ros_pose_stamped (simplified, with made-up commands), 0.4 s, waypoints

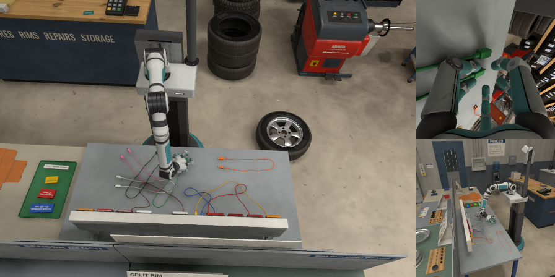R 399 176 879, -69 32 -64, -23 75 62, 45, tips 0 -29 145, 29 -10 146, 19 25 146, -18 25 146, -28 -6 145. Base. Camera 1223 288 2393, -55 1 -84, -4 100 4
pose: {position: {x: 0.3990, y: 0.1764, z: 0.8794}, orientation: {x: 0.228, y: -0.878, z: -0.268, w: 0.325}}
gripper: {position: 0.0453}
thumb: {thumb_x: 0.0000, thumb_y: -0.0295, thumb_z: 0.1449}
index: {index_x: 0.0291, index_y: -0.0098, index_z: 0.1459}
middle: {middle_x: 0.0186, middle_y: 0.0252, middle_z: 0.1459}
ring: {ring_x: -0.0181, ring_y: 0.0254, ring_z: 0.1461}
little: {little_x: -0.0283, little_y: -0.0062, little_z: 0.1454}
base: {forward: 0.0000, left: 0.0000, turn_left: 0.000}

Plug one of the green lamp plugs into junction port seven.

pose: {position: {x: 0.4001, y: 0.1763, z: 0.8811}, orientation: {x: 0.227, y: -0.878, z: -0.268, w: 0.326}}
gripper: {position: 0.0539}
thumb: {thumb_x: 0.0000, thumb_y: -0.0397, thumb_z: 0.1480}
index: {index_x: 0.0300, index_y: -0.0101, index_z: 0.1463}
middle: {middle_x: 0.0193, middle_y: 0.0258, middle_z: 0.1461}
ring: {ring_x: -0.0196, ring_y: 0.0267, ring_z: 0.1469}
little: {little_x: -0.0355, little_y: -0.0146, little_z: 0.1477}
base: {forward: 0.0000, left: 0.0001, turn_left: 0.000}
